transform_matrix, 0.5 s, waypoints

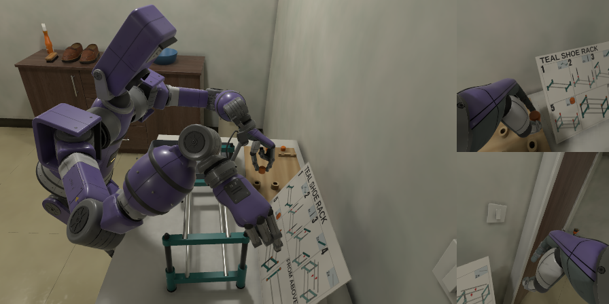R 655 -377 373, 43 2 -90, 63 -73 28, 21, tips 15 21 124, 15 72 125, 7 43 75, -10 40 66. L 575 90 191, 10 -44 -89, -97 -23 0, 9, tips 15 -30 124, 15 -63 126, 7 -45 63, -10 -42 56. Base. Camera 670 -784 830, -20 81 -56, 96 27 4
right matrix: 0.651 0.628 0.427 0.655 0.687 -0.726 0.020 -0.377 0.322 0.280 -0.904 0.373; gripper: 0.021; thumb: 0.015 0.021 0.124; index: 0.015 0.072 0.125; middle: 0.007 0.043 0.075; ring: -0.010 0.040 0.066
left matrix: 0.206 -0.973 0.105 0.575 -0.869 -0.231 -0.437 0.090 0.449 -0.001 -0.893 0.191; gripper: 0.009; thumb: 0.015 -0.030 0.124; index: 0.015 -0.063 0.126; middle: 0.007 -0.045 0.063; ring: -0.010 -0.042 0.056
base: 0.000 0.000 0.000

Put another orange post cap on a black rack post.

right matrix: 0.651 0.628 0.427 0.655 0.687 -0.726 0.019 -0.376 0.322 0.281 -0.904 0.374; index: 0.015 0.072 0.126; middle: 0.007 0.043 0.074
left matrix: 0.213 -0.971 0.109 0.576 -0.867 -0.240 -0.437 0.090 0.451 -0.001 -0.893 0.191; gripper: 0.000; thumb: 0.016 -0.039 0.122; index: 0.017 -0.054 0.122; ring: -0.010 -0.043 0.056
base: -0.015 0.050 0.160
